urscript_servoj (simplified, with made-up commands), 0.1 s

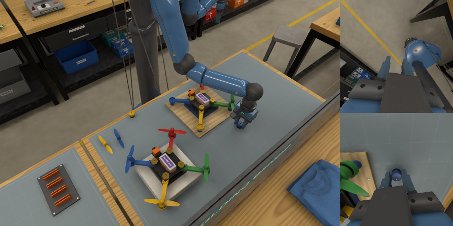R joints 7 13 80 0 -93 -75, 511 -267 823, 0 0 -100, 93 -37 0, 31. L joints 67 -9 121 0 -112 -57, 191 480 910, 0 0 -100, 18 -98 0, 33. Torso joints 748. Base. Camera 437 -993 1720, -23 58 -78, 93 38 0
right: servoj([0.1189, 0.2206, 1.4035, -0.0009, -1.6244, -1.3104])
right: rq_move(170)
left: servoj([1.1744, -0.1598, 2.1168, -0.0007, -1.9581, -0.9948])
left: rq_move(165)
set_torso([0.748])
set_base([0.000, 0.000, 0.0000])

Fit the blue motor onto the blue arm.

right: servoj([0.1189, 0.2210, 1.4021, -0.0008, -1.6235, -1.3104])
right: rq_move(255)
set_base([0.000, 0.000, 0.0002])
